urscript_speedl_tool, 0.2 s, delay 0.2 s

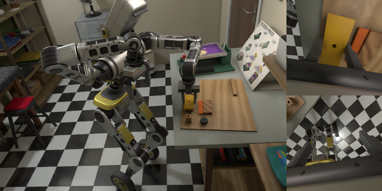R -83 526 788, 0 100 0, -56 0 -83, 110. L 151 783 1003, 0 100 0, 98 0 -19, 50. Base. Camera 836, -8 58 81, 99 13 0

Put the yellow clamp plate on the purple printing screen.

speedl(in_tool([0.000, 0.000, 0.000, 0.00, 0.00, 0.00]), a=5) # right
rq_move(0) # right
speedl(in_tool([0.001, -0.001, -0.009, 0.00, 0.00, 0.00]), a=5) # left
rq_move(163) # left
set_base([0.000, 0.000, 0.00])
